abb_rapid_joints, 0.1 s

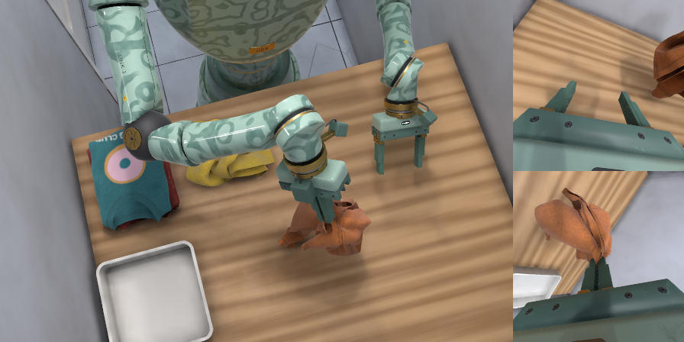R joints 73 8 -55 96 79 -123 -34, 562 3 339, 58 15 -80, 49 72 49, 3. L joints -1 18 -10 124 31 -76 41, 470 225 126, 76 -12 -64, -6 -99 12, 79. Torso joints 387. Base. Camera 697 -149 1302, -24 6 -97, 26 96 -1
T_ROB_R: MoveAbsJ [72.8,8.3,-55.1,95.8,78.6,-122.9,-33.9], vmax, fine, tool0;
T_ROB_R: g_MoveTo 3.4;
T_ROB_L: MoveAbsJ [-0.6,18.4,-9.8,124.0,31.3,-76.3,41.2], vmax, fine, tool0;
T_ROB_L: g_MoveTo 78.9;
Set_torso [386.7];
Set_base [0.0,0.0,0.0];

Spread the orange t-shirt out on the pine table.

T_ROB_R: MoveAbsJ [72.8,8.4,-55.1,95.9,78.5,-122.8,-34.0], vmax, fine, tool0;
T_ROB_R: g_MoveTo 2.8;
Set_base [0.0,0.1,0.0];
